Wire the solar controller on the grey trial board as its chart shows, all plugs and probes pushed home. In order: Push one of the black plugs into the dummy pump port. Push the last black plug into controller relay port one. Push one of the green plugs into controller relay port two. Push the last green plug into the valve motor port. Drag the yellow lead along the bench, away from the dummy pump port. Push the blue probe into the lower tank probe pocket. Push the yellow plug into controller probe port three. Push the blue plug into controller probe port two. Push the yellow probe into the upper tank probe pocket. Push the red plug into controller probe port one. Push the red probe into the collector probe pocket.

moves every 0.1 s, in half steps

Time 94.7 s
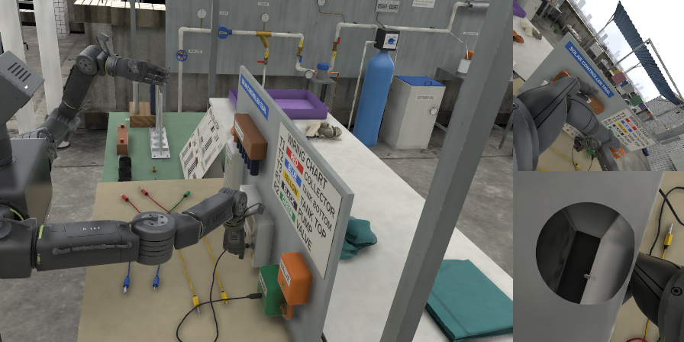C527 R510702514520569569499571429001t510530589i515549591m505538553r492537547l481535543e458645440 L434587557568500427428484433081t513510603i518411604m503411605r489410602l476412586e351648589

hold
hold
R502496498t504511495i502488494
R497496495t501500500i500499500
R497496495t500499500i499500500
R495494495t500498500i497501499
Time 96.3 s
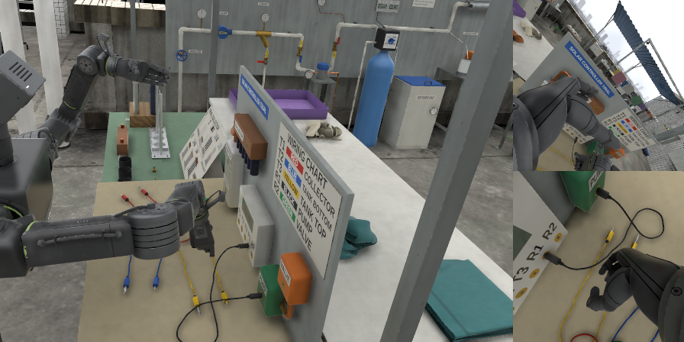C527 R486692504513573568527563427014t513520590i514559591m505537562r492533553l482533548e463625421 L434587558568500427428484433081t513510603i518411604m503411605r489410602l476412586e351648589

R463490522481442470500l500500501
R463490522481444470500r500501501l501500501
R461490521481444470500l501499502
R463490522483444468500l500500501e494488523
R463490524483444468500l500500501
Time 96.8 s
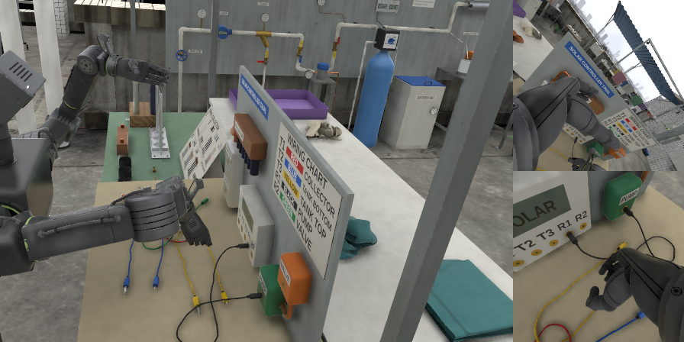C527 R478691509503579561566544439014t514520590i514559591m505537562r492534555l482533550e461620426 L434587557568500427428484433081t513510603i518411604m503411605r489410602l476412586e351648589

R463490524483444468500
R463490524483444468500
R463490522483444470500
R466490518484452475500
R473492515488460479500
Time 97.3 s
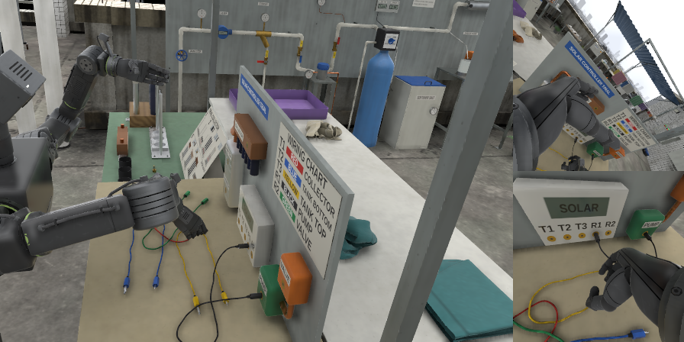C527 R471689514499586551592521467014t514520590i514559591m505537562r492534555l482533550e459616431 L434587557568500427428484433081t513510603i518411604m503411605r489410602l476412586e351648589

R480494510491472484500
R484496507494480489500
R489496502497488493500
R494496501499494496500
hold
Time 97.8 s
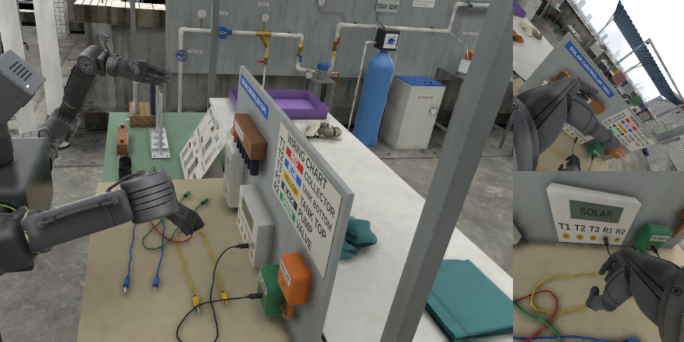C527 R468688515499588547597512480014t514520590i514559591m505537562r492534555l482533550e458614433 L434587557568500427428484433081t513510603i518411604m503411605r489410602l476412586e351648589

hold
hold
B500502500
B501509500
B502519500
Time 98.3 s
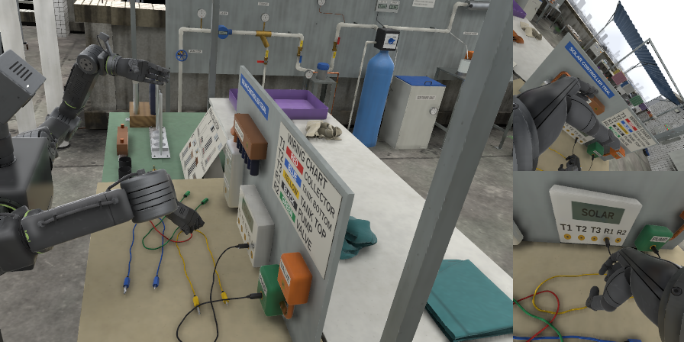C527 R468688517499588547597511480014t514520590i514559591m505537562r492534555l482533550e458614435 L434586559568501427428484433081t513510603i518411604m503411605r489410602l476412586e351648591

B503529500
B504537500
R497500504 B506545500
B506551500
B506555499
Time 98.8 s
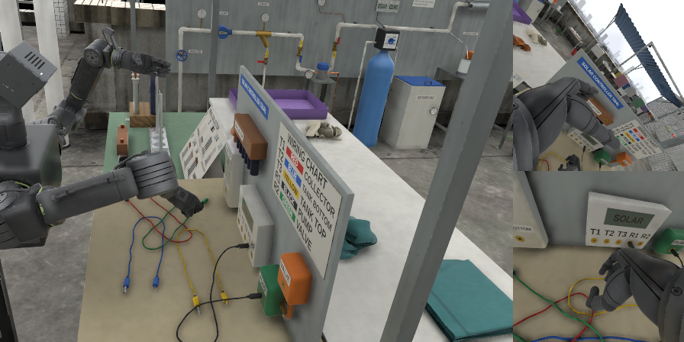C527 R465688541499588547597511480014t514520590i514559591m505537562r492534555l482533550e455614456 L431587583568500427428484433081t513510603i518411604m503411605r489410602l476412586e348648612

B507557499
R498498498 B507559500
B506558500
B506555500
B506551500
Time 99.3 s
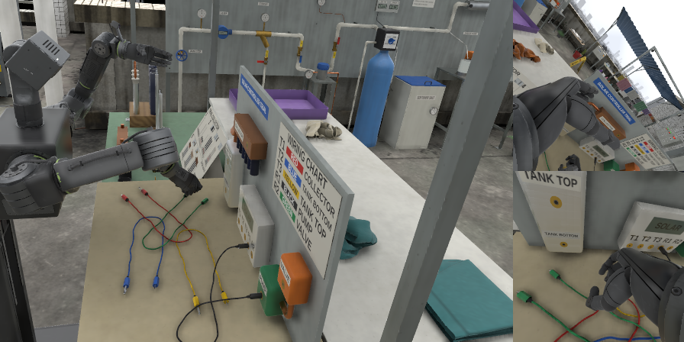C527 R460688572499589546597511480014t514520590i514559591m505537562r492534555l482533550e451614487 L426587614568500427428484433081t513510603i518411604m503411605r489410602l476412586e344648643

B505545500
B504538500
B504529500
B503520500
B501510500
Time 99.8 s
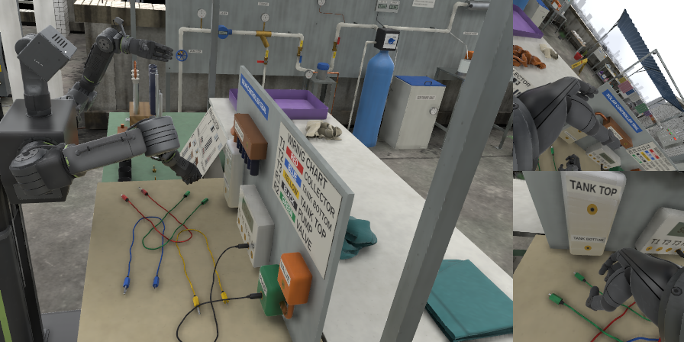C527 R458689589499589546597511480014t514520590i514559591m505537562r492534555l482533550e448614505 L424587631568500427428484433081t513510603i518411604m503411605r489410602l476412586e341647662

hold
hold
hold
hold
hold
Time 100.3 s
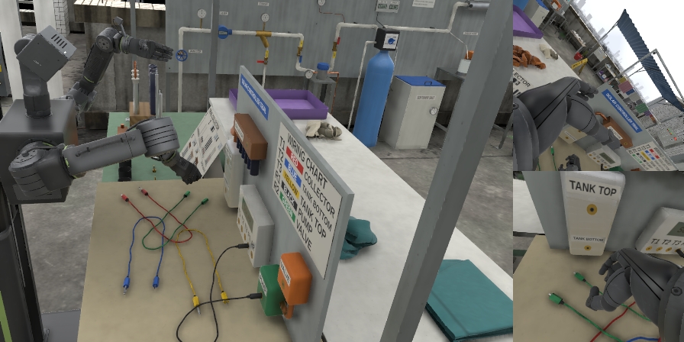C527 R458688588499588547597511480014t514520590i514559591m505537562r492534555l482533550e448614506 L424587630568500427428484433081t513510603i518411604m503411605r489410602l476412586e341648662

hold
hold
hold
hold
hold
hold
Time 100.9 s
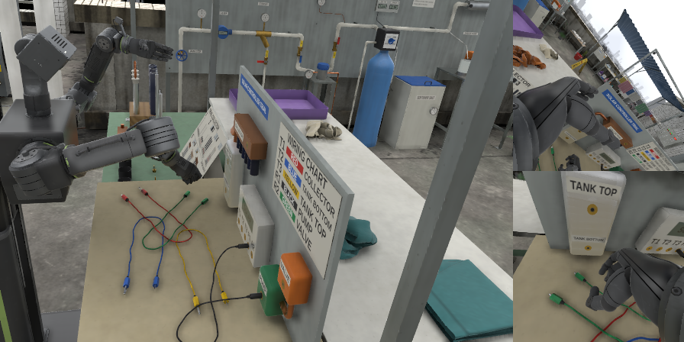C527 R458688588499588547597511480014t514520590i514559591m505537562r492534555l482533550e448614506 L424587631568500427428484433081t513510603i518411604m503411605r489410602l476412586e341648662

E499508
E498525
E497540
E497539
hold
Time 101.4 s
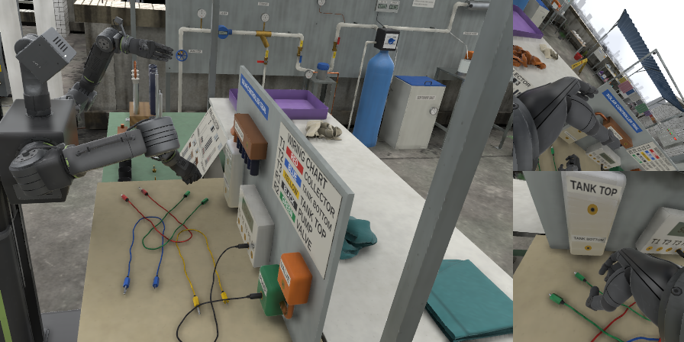C527 R458688588499588547597511480014t514520590i514559591m505537562r492534555l482533550e448614506 L424587631568500427428484433081t513510603i518411604m503411605r489410602l476412586e341648663

hold
hold
hold
hold
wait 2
R509518506
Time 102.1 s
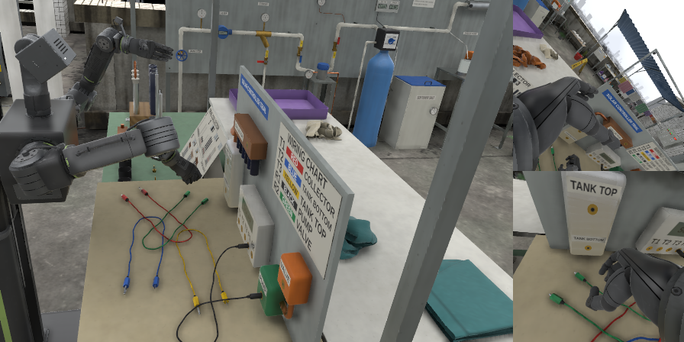C527 R458689588499588547597511480014t514520590i514559591m505537562r492534555l482533550e448614506 L424587631568500427428484433081t513510603i518411604m503411605r489410602l476412586e341648663

R522542514
R536568524e508566526
R547588532e509594528
R553598537e508616524
R553602535e502628523 Le500502500
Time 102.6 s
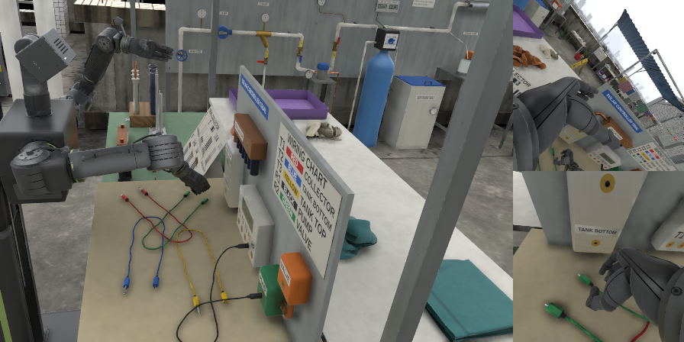C527 R467704595499589546597512480014t514520590i514559591m505537562r492534555l482533550e449628510 L424587631568500427428484433081t513510603i518411604m503411605r489410602l476412586e341648663

R542592527e495622515
R532580517e492606511
R517562509e491582507
R508548503e491562503
R502530500e494542501
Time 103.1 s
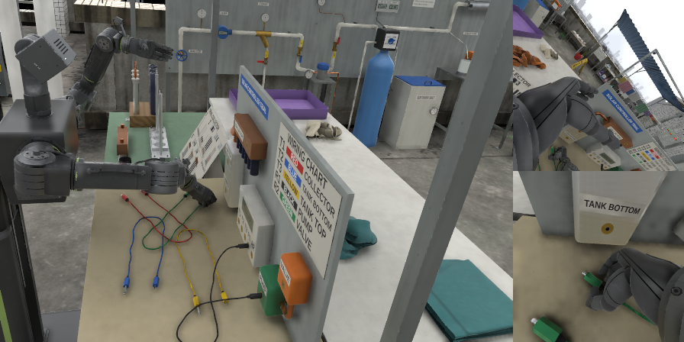C527 R472718598499589546597512480014t514520590i514559591m505537562r492534555l482533550e448647512 L424587631568500427428484433081t513510603i518411604m503411605r489410602l476412586e341648663

R500518498e495534495
R498510498e496522497
R498504498
hold
hold
Rt500505500i500496501
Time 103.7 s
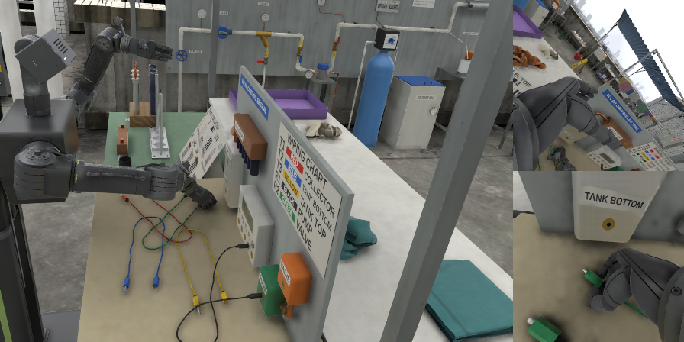C527 R472720598500589547597511480014t514520590i514558591m505537562r492534555l482533550e448651512 L424587631568500427428484433081t513510603i518411604m503411605r489410602l476412586e341648663

hold
Ri500496501
Ri500496500
Ri500496500
Rt500501500i500496500
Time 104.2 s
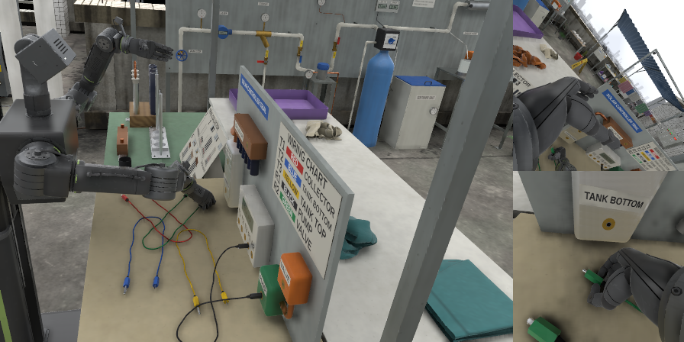C527 R472720598500589547597511480006t514525590i515553591m505537562r492534555l482533550e448651512 L424587631568500427428484433081t513510603i518411604m503411605r489410602l476412586e341648663

Rt500498500i500500501
Rt501505498i501496498m500500499r500500499l500500499
Rt502512494i502490494m500500497r500500497l500500498
Rt502517491i503485491l501500498
R498492498t501510496i502490496m500500497l501500498
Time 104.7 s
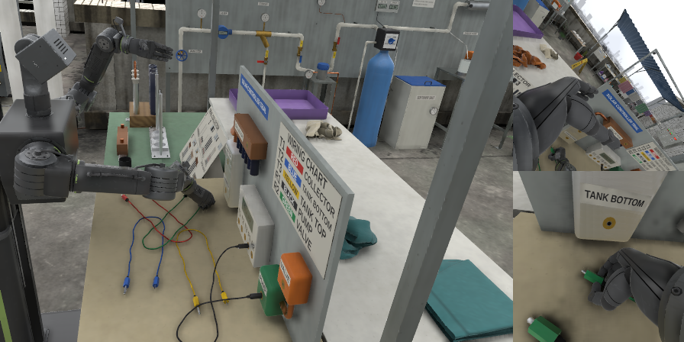C527 R472720598499589547597511480002t515528589i515550590m505537560r492534553l482533548e448652512 L424587631568500427428484433081t513510603i518411604m503411605r489410602l476412586e341648663

R498480498t501505499i501494499m500500497r500500498l501501498
R499460496r500500498
R501440492502502500500i500494497m500500497r500500498l500500498
R507418473503506505500t501508497i501492497r500500498l500500498
R514400442506514513500
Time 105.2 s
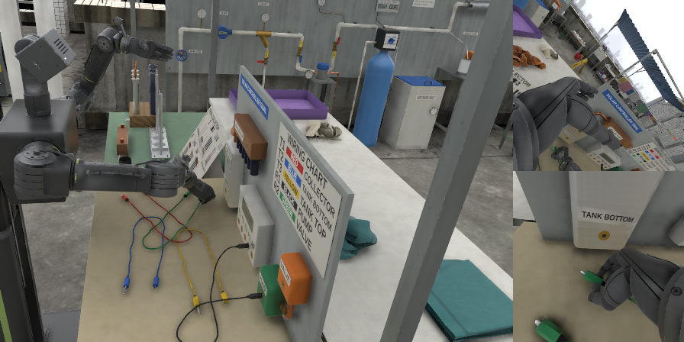C527 R472712597499588547597512479003t515527590i515549591m506537556r492534550l482534545e450647509 L424587631568500427428484433081t513510603i518411604m503411605r489410602l476412586e341648663

R522392408509524520500t501509496m500500498r500500498l500500498
R528396383512530526500t502511495i502490495m500500498r500501498
R532404370515534531500t502513493i502489493l500501499e516430371
R534412362517536531500t502514492i501487492m500501499l500501499e506436367
R535420356517538533500t503516491i501486491m500501499r499501499e495448363
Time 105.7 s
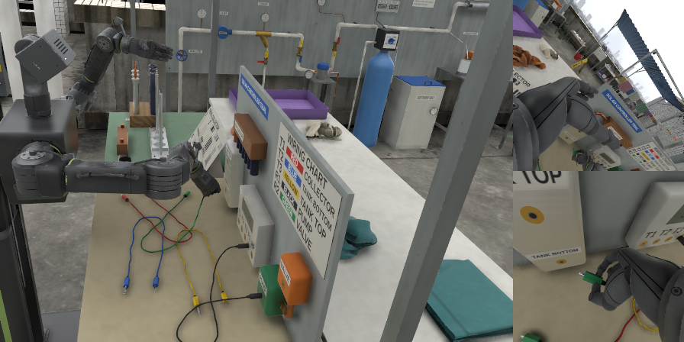C527 R478692576495583555587530462003t514527590i518549591m506537554r492535548l482535543e454634486 L424587630568500427428484433081t513510603i518411604m503411605r489410602l476412586e341648663

R533430351519540534500t503518490i501484490e484468357
R536448346521540532500e472488353
R537466340523542530500i503485490r500501499e460502351
R538486336526542529500t503517490e449512356
R536508336528542527500
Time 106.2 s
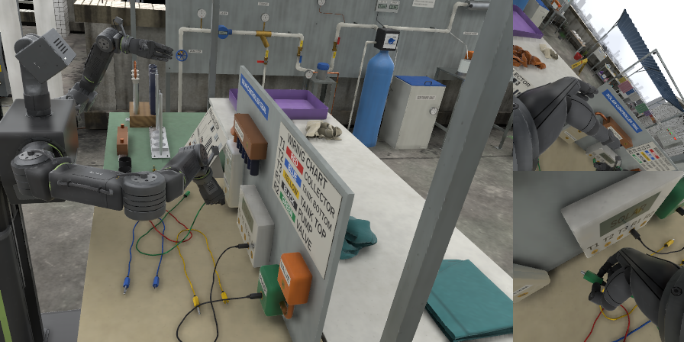C527 R486681545496573569565554447002t514528590i515549591m506538553r491536547l482535543e448631456 L424587630568500427428484433081t513510603i518411604m503411605r489410602l476412586e341648662

R536530338528542525500
R535548342529542523500t502515492i503486491
R534558346529542521500t502510495i502490494
R532566347529542519500t501507497i501493496
R535564364528538517500
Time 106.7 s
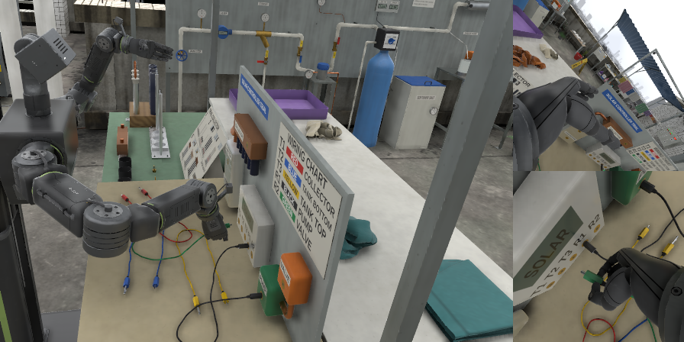C527 R494690514507557582538575445003t515528590i515549591m506538553r492536547l482535543e434638433 L424587630568500427428484433081t513510603i518411604m503411605r489410602l476412586e341648662

R538560393522530512500
R544550430515522509500
R544540467
R538528492t502509496i502492496
R528518503t502511495i502490495
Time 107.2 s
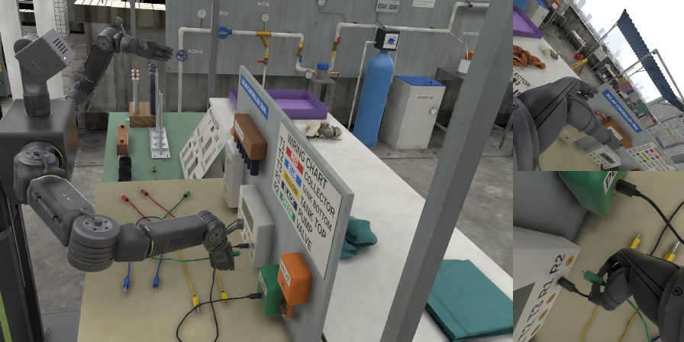C527 R503700500516548586525582449003t515528590i515549591m506538553r492536547l482535543e431642430 L424587630568500427428484433081t513510603i518411604m503411605r489410602l476412586e341648662

R518510503t502509496i502491495
Rt501508497i501492496
hold
hold
hold
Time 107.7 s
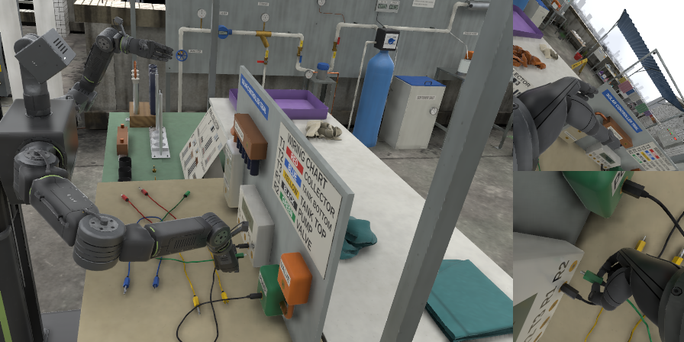C527 R505701501517549586525582449003t515527591i515549591m506538553r492536547l482535543e432643432 L424587630568500427428484433081t513510603i518411604m503411605r489410602l476412586e341648662

hold
hold
R498498502
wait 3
R506500501499504504500
R512500502499508506500
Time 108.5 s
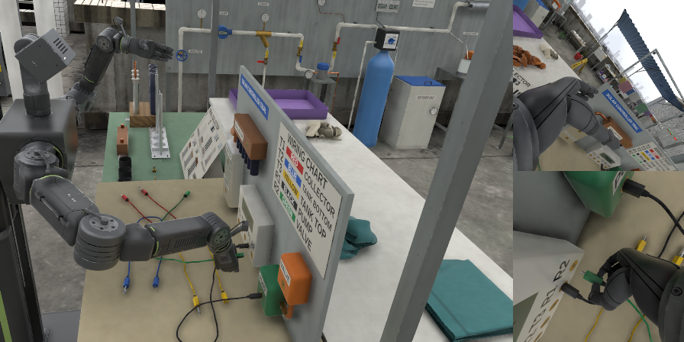C527 R505701501517549586524582449003t515527591i515549591m506538553r492536547l482535543e433643432 L424587630568500427428484433081t513510603i518411604m503411605r489410602l476412586e341648662

R517500505501508506500
R517500505
R513500504
R512498502500502500500
hold
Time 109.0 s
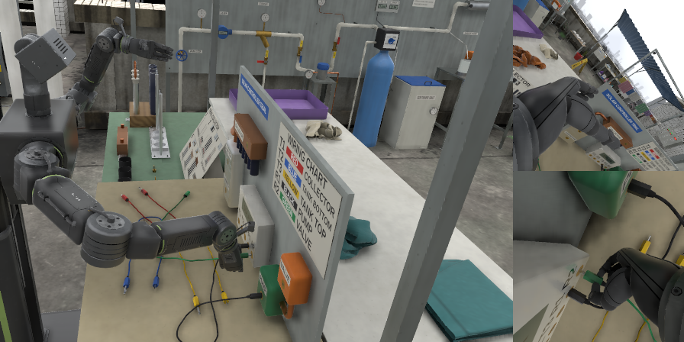C527 R509702502518549585520583448003t515527591i515549591m506538553r492536547l482535543e435644435 L424587630568500427428484433081t513510603i518411604m503411605r489410602l476412586e341648662

hold
hold
hold
R504498503t502509495i502491495
R506498503t502512494i502489494
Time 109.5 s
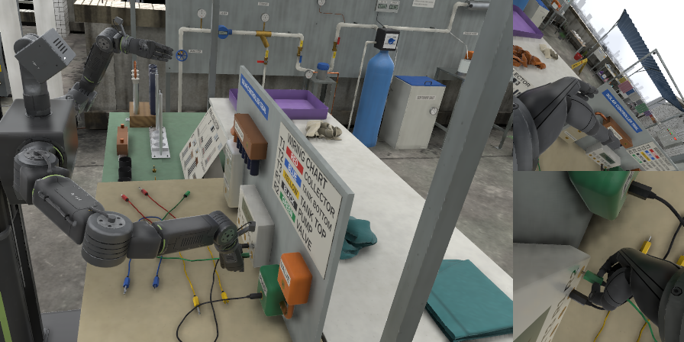C527 R509702502519549585520583448003t514527590i516549591m506538553r492536547l482535543e435644435 L424587630568500427428484433081t513510603i518411604m503411605r489410602l476412586e341648662

R507496505t503515493i503487492
R509496506t503516491i503485490
R509496506t504519489i504483488
R511496506t504520488i505481487
R513496506t504522486i505479484
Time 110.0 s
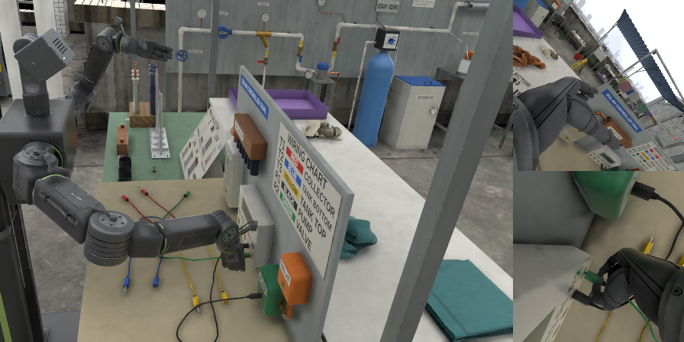C527 R510701502519549585519583448002t514528590i515549591m506538553r492536547l482535543e436644436 L424587630568500427428484433081t513510603i518411604m503411605r489410602l476412586e341648662

R513494506
R515494507
R515494507t505521487
R513494506
R515494507
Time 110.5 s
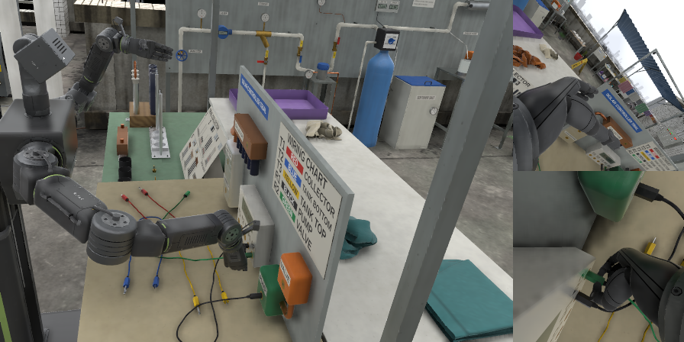C527 R512701503519549585519583448002t513529589i515550592m506538553r492536547l482535543e437644438 L424587630568500427428484433081t513510603i518411604m503411605r489410602l476412586e341648662

hold
hold
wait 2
R504494503t503511494i503488493
R494494501t501500500i500499500
Rt500499500i500501500
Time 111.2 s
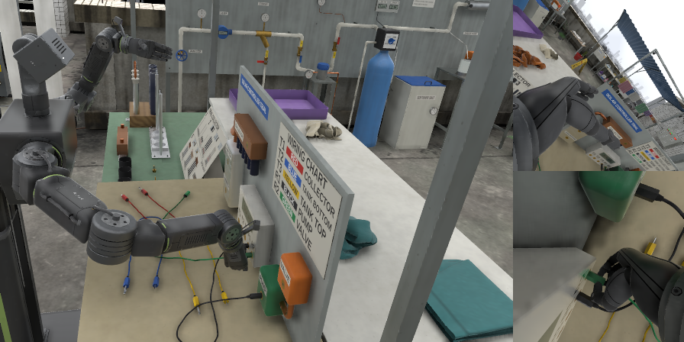C527 R512701503519549585519583448002t512529589i515551592m506538553r492536547l482535543e437644438 L424587630568500427428484433081t513510603i518411604m503411605r489410602l476412586e341648662

R492494499t500498500
R486490487t500497500i500500499
R471480469t500497500i500501499
R436472445t500493501i499506499m500499503r500499503l500500502
R404466433498498500500t501494501i499507499m500499506l500499503
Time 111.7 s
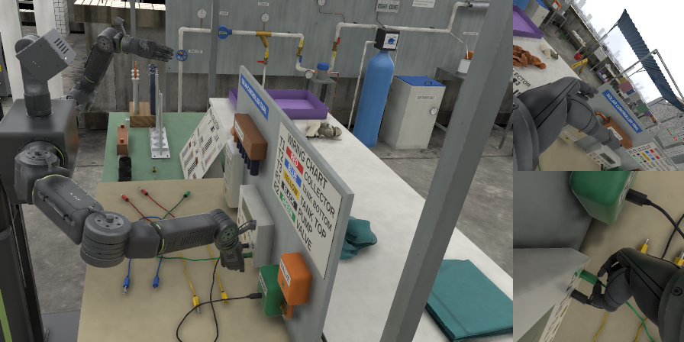C527 R508699499519549585520583448008t512525589i514555592m506537553r492536547l482535543e433643432 L424587631568500427428484433081t513510603i518411604m503411605r489410602l476412586e341648662

R381470470492486497500i499505500m500499507r500498506l500498505
R380474526487474492500i500501500m500500505r500499503
R398480588480462488500t501499501m500500504l500500503e504484501
R417484630476456486500r500500502l501500501e546488538
R434488653474452485500l501500501
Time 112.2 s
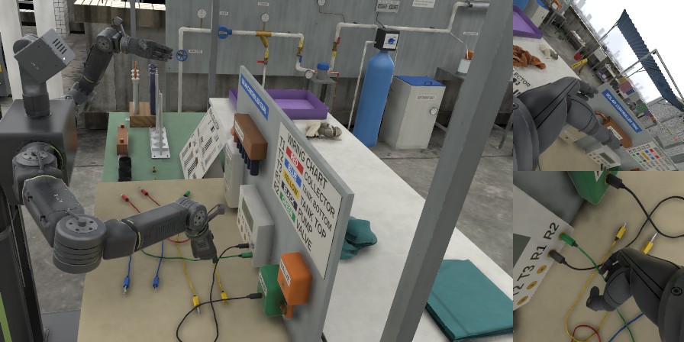C527 R486694505508556582534576444015t514520591i514559592m506536562r492534552l482533548e426639426 L424587630568500427428484433081t513510603i518411604m503411605r489410602l476412586e341648663

R438490662474452483500l501500501
R440494662475452482500r500500502l500500501
R440500664475452478500l500500501
R440506662478452474500
R440514662480452472500e572502648
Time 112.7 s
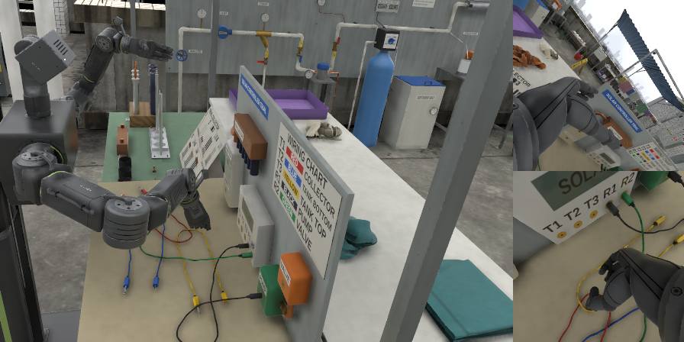C527 R474694538491571570562559448015t514520591i514559592m505536562r492534555l482533550e444639448 L424587630568500427428484433081t513510603i518411604m503411605r489410602l476412586e341648663

R440522662483452471500e560502658
R440530660483452469500
R439538658485454467500e534494672
R439544656488454463500e515496675
R439546654488454462500
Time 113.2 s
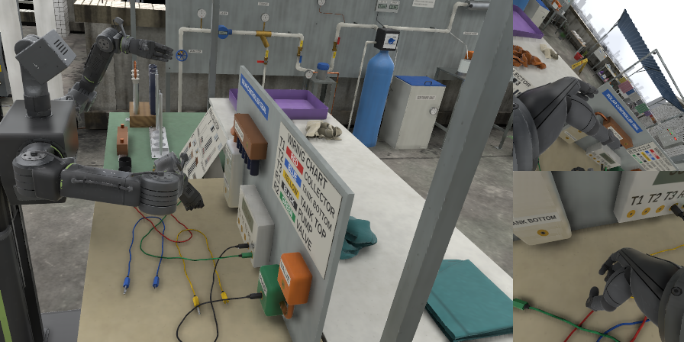C527 R462701571486582556587537467015t514520591i514559592m505536562r492534555l482533550e454639481 L424587631568500427428484433081t513510603i518411604m503411605r489410602l476412586e341648663

R442548650490454464500
R447544631491460468500
R458536606492466472500
R469526578495476479500
R479518553496482485500e481522554
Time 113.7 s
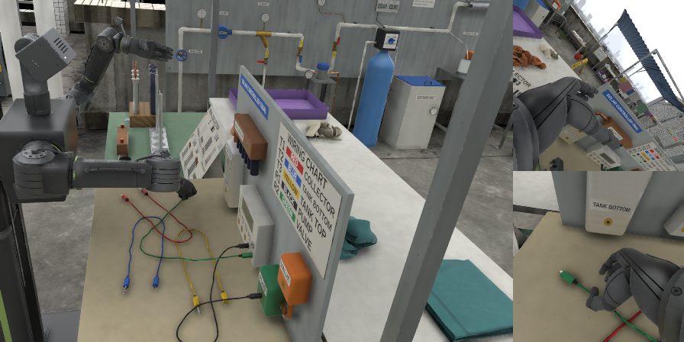C527 R452710597491588547598515491015t514520591i514559592m505536562r492534555l482533550e450642509 L424587631568500427428484433081t513510603i518411604m503411605r489410602l476412586e341648662

R489510531e487522530
Re494516513
hold
hold
hold
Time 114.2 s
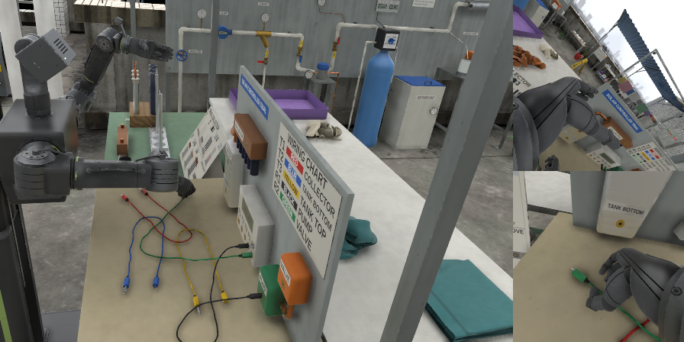C527 R451711601492589546599512495015t514520591i514559592m505536562r492534555l482533550e449645512 L424587631568500427428484433081t513510603i518411604m503411605r489410602l476412586e341648663

hold
hold
R499498496
hold
R499498494
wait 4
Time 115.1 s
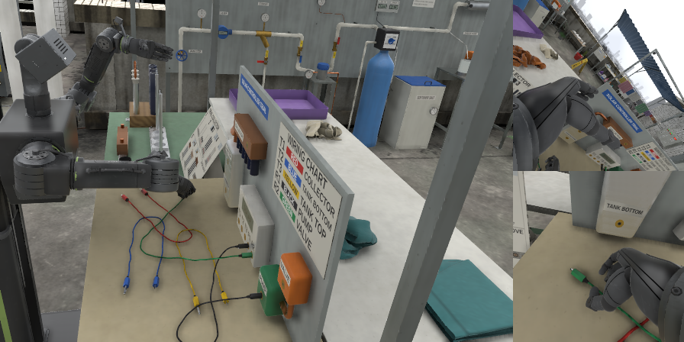C527 R451711600492588546599512495015t514520591i514559592m505536562r492534555l482533550e449645512 L424587631568500427428484433081t513510603i518411604m503411605r489410602l476412586e341648663

R502506511500500498500e495516507
R508514524e487540518
R512526538e479556527
R512534547e472564532
R510536536e475556528
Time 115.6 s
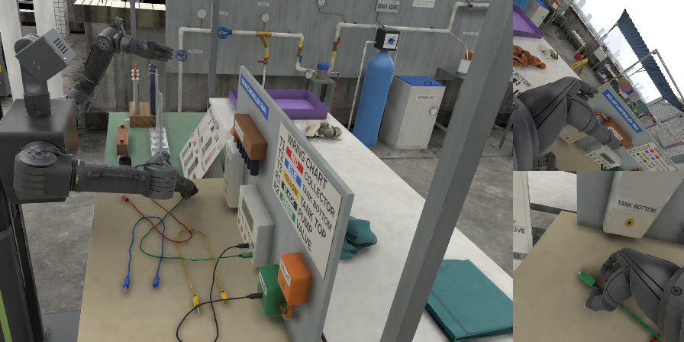C527 R453715607492589546599512495015t514520591i514559592m505536562r492534555l482533550e446652515 L424587631568500427428484433081t513510603i518411604m503411605r489410602l476412586e341648662

R505534521e479550517
R503526509e485540506
R500516502e489532502
hold
hold
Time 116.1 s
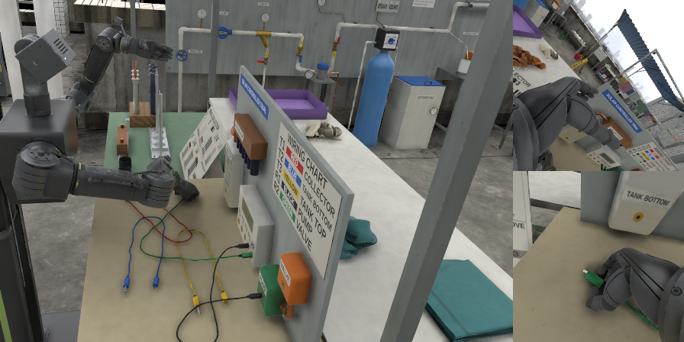C527 R454720609492589546599511495015t514520591i514559591m505536562r492534555l482533550e443660517 L424587630568500427428484433081t513510603i518411604m503411605r489410602l476412586e341648663

R498502498
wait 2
Rt501505500i500496501
hold
Ri500496501
Ri500495501
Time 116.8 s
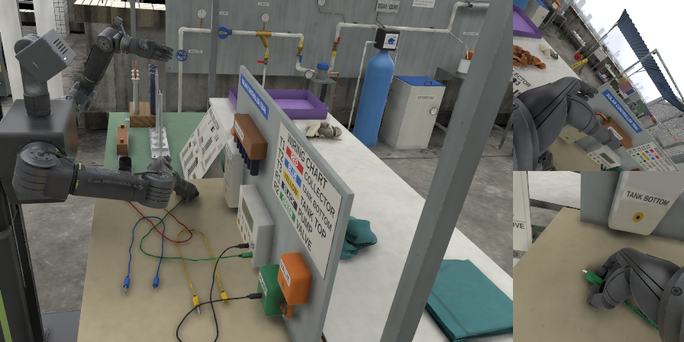C527 R454720609493589546599511495009t515524591i515555591m506536562r492534555l482533550e443660517 L424587630568500427428484433081t513510603i518411604m503411605r489410602l476412586e341648663

hold
Rt500502499i501495500
hold
Rt500501499i501497499
Rt500508496i501492496m500500498r500500498l500500498
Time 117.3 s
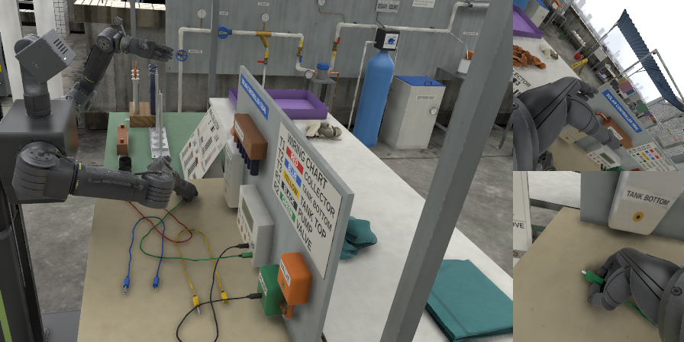C527 R454720609493589546599511495006t515525590i516551591m506536562r492534555l482533550e443660517 L424587631568500427428484433081t513510603i518411604m503411605r489410602l476412586e341648663

Rt501514493i502487492m500500497
R498494498r500500498l501500498
R498480498t502510496i501492496m500500497r500500498l501501498e500502498
R499460496t503507498i499494498m500500497r500500498e505494493
R502440490500502500500r500500498l500500498
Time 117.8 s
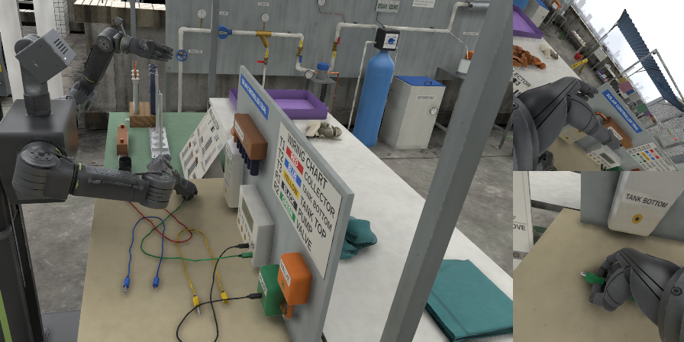C527 R454718609492589546599511495003t514527590i516549591m506536558r492534552l482534547e444660516 L424587631568500427428484433081t513510603i518411604m503411605r489410602l476412586e341648663

R510426465502506502500m500500497r500500498l500500498
R525422427505514505500r500500498e543426438
R537430389507520507500t501508496i501493497m500500498r500500498l500500498e552394409
R546446360507526509500t501510495i501491496m500501498r500500498e547386390
R549458344506528511500t502512494i502490495r500501498l500501498e535394378
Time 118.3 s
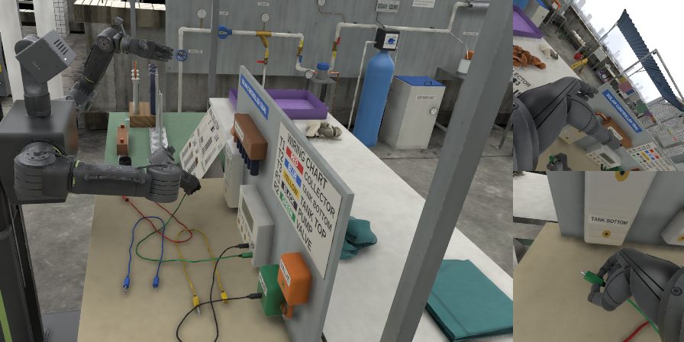C527 R459704594494587550598514486003t515527590i515549591m506537554r492534549l482534544e452646503 L424587631568500427428484433081t513510603i518411604m503411605r489410602l476412586e341648663

R551464340506528513500t502514493i502489493e520412370
R552468338506528513500t503515492i503487492m500501499e508436357
R552470338508530513500t503516491i501485490r499501499
R552470338508530513500t504516491
R552470338508530513500i502486491
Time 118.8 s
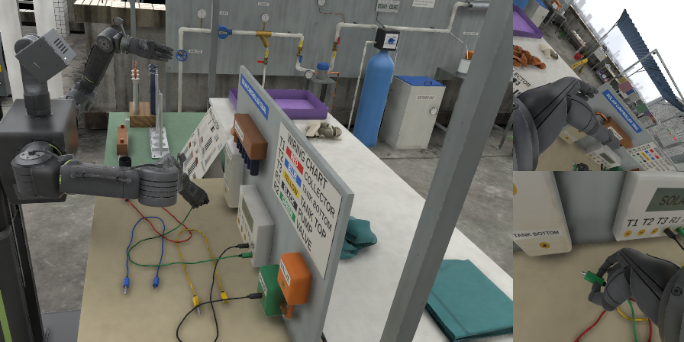C527 R470697562498583555592524468003t515527590i516548591m506538553r491535547l482535543e453633474 L424587631568500427428484433081t513510603i518411604m503411605r489410602l476412586e341648662

R552470338506528511500r500501500
R551470340506528511500e447480359
R551470340506528511500e436492363
R551468340508530512500
R552470338508530513500
